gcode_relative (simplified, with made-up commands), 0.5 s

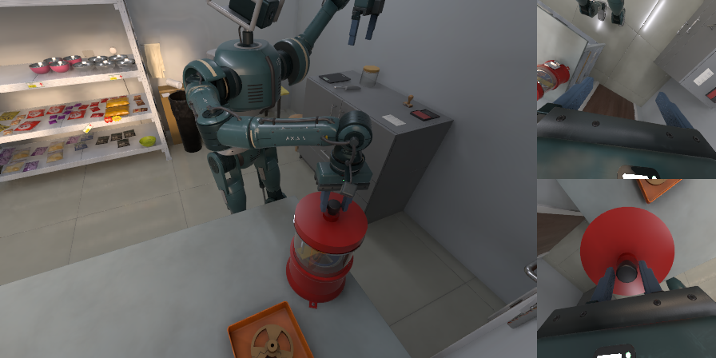R 596 -242 328, 0 0 -100, -68 -74 0, 42. L 317 269 578, 0 0 -100, 0 100 0, 110. Base. Camera 763 -653 775, -52 54 -66, 72 70 1

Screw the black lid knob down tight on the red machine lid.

T1 G91 G1 X-0.2 Y0.0 Z0.3 A-0.2 B0.0 C30.7 S42.0
